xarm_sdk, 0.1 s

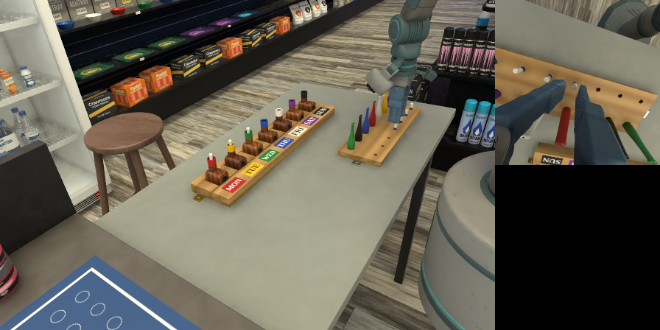R 459 -242 60, -1 1 -100, -29 96 1, 21. Base. Camera -75 642 559, 69 -47 -55, -60 -80 -8
arm.set_servo_cartesian([458.7, -242.3, 59.8, 179.6, -0.2, -163.4])
arm.set_gripper_position(201)
base.move(0.0, 0.0, 0.0)

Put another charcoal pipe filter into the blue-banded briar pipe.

arm.set_servo_cartesian([458.8, -242.2, 51.5, 179.6, -0.1, -163.4])
base.move(0.1, 0.0, 0.0)
